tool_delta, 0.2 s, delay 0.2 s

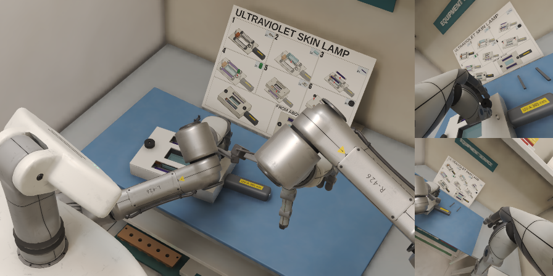R 185 947 819, 0 100 0, 60 0 80, 104, tips 9 -10 133, 25 112 135, 7 113 135, -11 113 131. L 57 1211 1198, 7 97 22, -28 23 -93, 19, tips 15 -31 134, 26 -66 136, 7 -67 135, -11 -46 60. Base. Camera 1315, 1 70 72, 100 -2 0

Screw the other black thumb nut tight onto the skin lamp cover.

R501501500500500500500 L502520503503497490485t502482495i499511496m500507497r500500500 B500500500
